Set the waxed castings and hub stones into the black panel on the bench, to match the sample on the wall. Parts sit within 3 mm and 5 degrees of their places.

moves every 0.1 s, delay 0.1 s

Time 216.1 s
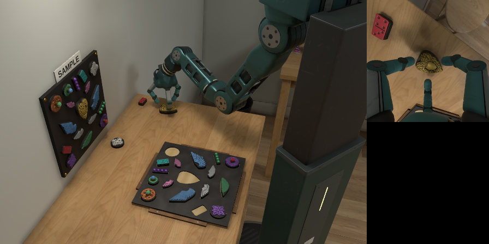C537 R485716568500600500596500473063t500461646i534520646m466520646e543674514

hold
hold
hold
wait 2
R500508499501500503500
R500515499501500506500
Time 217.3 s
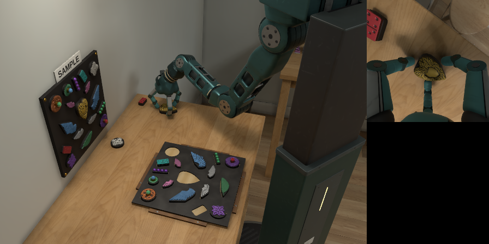C537 R485722567495600501596505473063t500461646i534520646m466520646e546676512

hold
R500502500t500502497i497498496m503499496
R500503500t500505493i495497493m504497493
R500504500m504498493
Ri496498494m504498494
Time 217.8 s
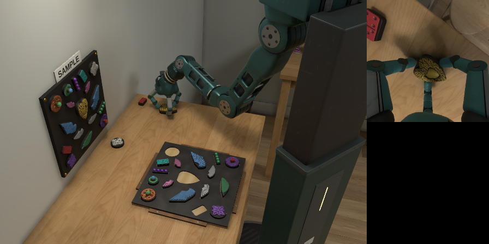C537 R484723567495600501596505473054t500465641i530518641m469518641e546676511

R500501500t500501500i499500500m501500500
Rt500500504i496498500m504498500
Rt500503503i493496499m507496499
Rt500506501i491495497m509495497
hold
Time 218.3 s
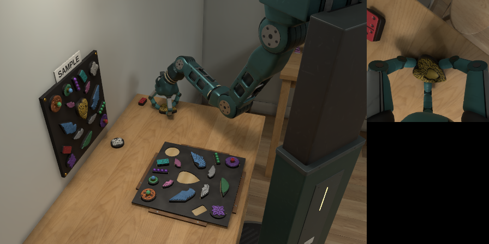C537 R484724567495600501596505473052t500465643i529517639m471517639e546676511

R500499500
R500493500t500506498
R500484500500499500500
R498472498502493501500
R497467494503484501500
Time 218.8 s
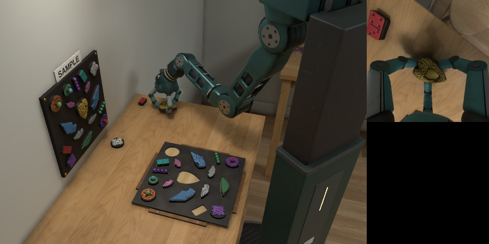C537 R484719567495600502596506474051t500466644i529517639m471517639e546676512

R493472491506471502500
R490482490509461502500
R486490492513457503500
R483494496516456504500
R481495501520458505500
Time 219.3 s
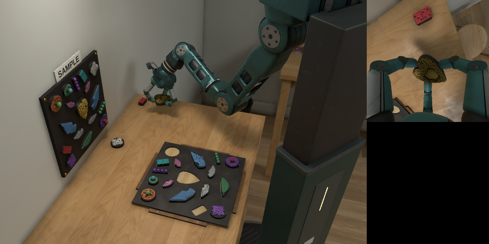C537 R479709563486598513594509533051t500466644i529517639m471517639e544675514

R479493506523460505500t500506497i493495498m507495498
R477493508526462505500
R475493509529464504500
R476494508531466503500
R478494505532466502500
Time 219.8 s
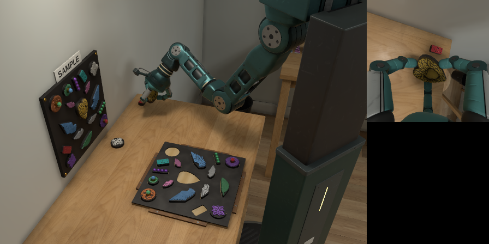C537 R467705567462584538551486585051t500466643i529517640m471517640e542674514

R484496496531465497500
R490497487529465492500
R495498480527465487500
R497498477527464485500
R498499475526464484500
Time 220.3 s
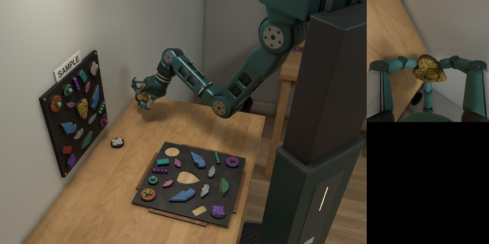C537 R461703562442567546492439579051t500466643i529517640m471517640e540675510

R499500474526465484500
R499500473526465484500
R500500472526464484500
R499500471526464484500
R499499470526464485500i493495498m506496499
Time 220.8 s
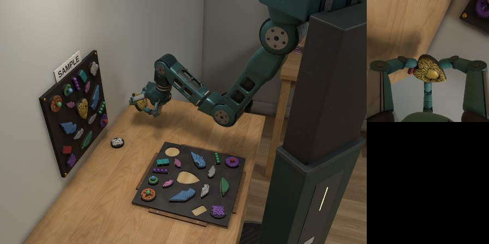C537 R460703548433565536438424522051t500466643i529517640m471517640e540677501

R499500469526464486500
R500500468526464487500
R501501467525464487500i493495497m507495497
R503501465524463485500
R507502463523463484500
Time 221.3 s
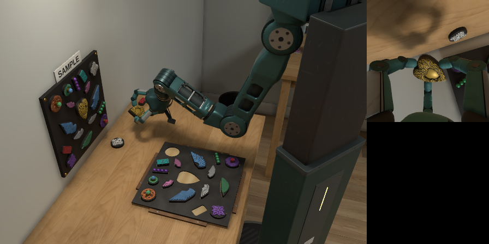C537 R460703531430568522433449446051t500466643i529517640m471517641e546681491

R512502462522462483500
R519503461520462481500
R524504461518462479500
R530505462515463478500
R535506462514462477500
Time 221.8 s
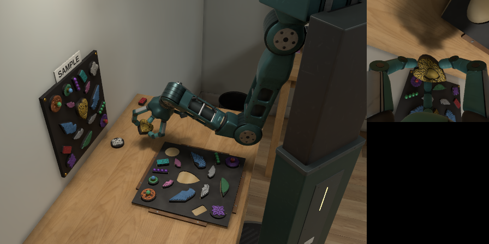C537 R470705511446584507477493403051t500466643i529517640m471517641e555683485

R541507464512461476500
R543508465510461475500
R543507465508460477500
R540506464507459480500
R533505460506457485500
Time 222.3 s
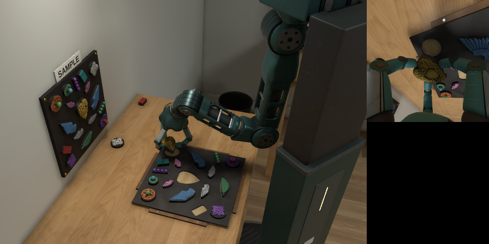C537 R492709493482598500546509412051t500466643i529517640m471517641e567685483

R526504456505455490500
R520502453503457494500
R516502453502463497500
R511510464500476499500
R507518478499487500500
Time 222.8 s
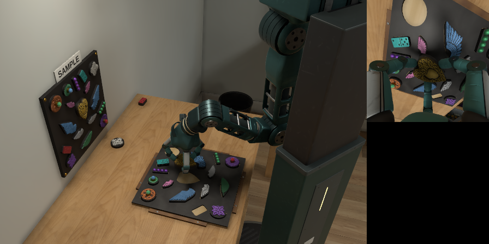C537 R504711471494600503593506464051t500466643i529517640m471517641e577684486

R503519490499495500500
R501513496
R500506499499500500500
R500502500
hold
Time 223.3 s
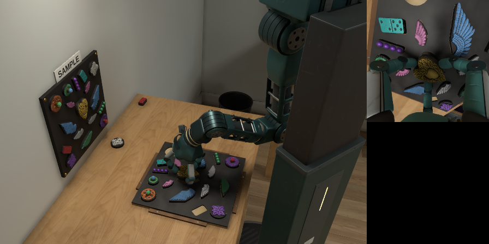C537 R505717467495600502595506471051t500466643i529517640m471517641e581684488

hold
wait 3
R500503500499500499500
R501506500499501498500
R501508500499501498500
R500507500
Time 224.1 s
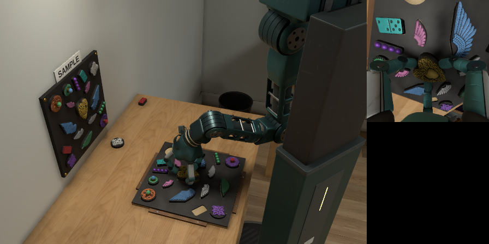C537 R505718467496600501595504470051t500466643i529517640m471517641e581684488

R500505500
R500503500
R500502500
hold
hold
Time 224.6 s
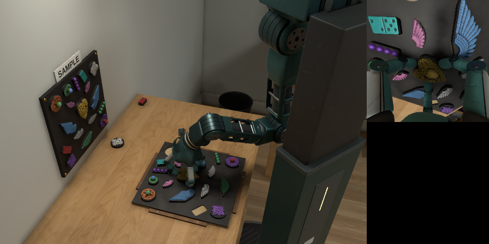C537 R505721467497600500595503470051t500466643i529517640m471517641e581684488

R500499500t500504499i497498499m503498499
R500497500t500500501i499500500m501500500
R500496500t500499501i501500501m499500501
R500494500t500498502i501501503m499501503
R500489500t500499502i502501504m498501504
R498483501t500497504i502501504
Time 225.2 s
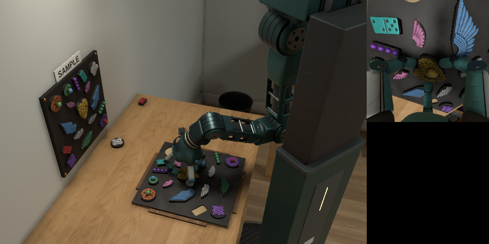C537 R506719467497600500595503470054t500464644i531518642m469518642e581684488

R489478508500505500500t500497502i502501502m498501502
R478478517500511500500t500498500
R462486527500519501500
R451495535500524501500i501501500m499501500
R445499540500527502500
